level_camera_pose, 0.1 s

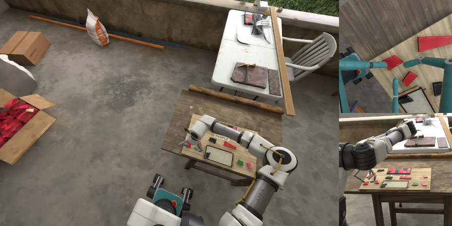R 151 1014 268, 0 100 -1, 98 0 20, 48, tips 0 -30 168, 26 15 167, -26 15 168. Base. Camera 1024, 0 89 46, 100 0 0
R538754317500600499598500520048t500500500i500500500m500500500 B500500500

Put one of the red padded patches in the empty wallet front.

R534756319500600500598500520048i500500501
